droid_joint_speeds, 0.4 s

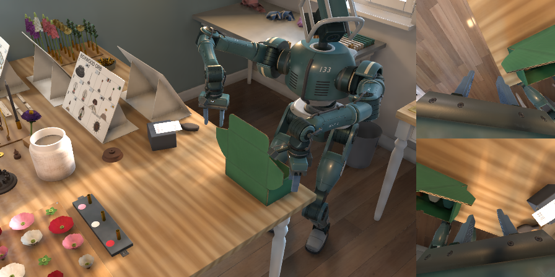R joints 118 41 -114 91 -69 84 -157, 499 -215 199, 2 1 -100, 38 -93 -1, 50. L joints 103 17 -104 41 106 -93 -32, 628 202 190, 0 0 -100, -82 -57 0, 50. Torso joints 297. Base. Camera 1647 609 1109, -66 -49 -57, -60 80 0

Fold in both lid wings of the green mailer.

[-0.08, -0.04, 0.01, -0.16, 0.00, 0.01, -0.20, 0.55, 0.00, 0.00, 0.00, 0.00, 0.00, 0.00, 0.00, 0.55, 0.000, 0.000, 0.000, 0.000]
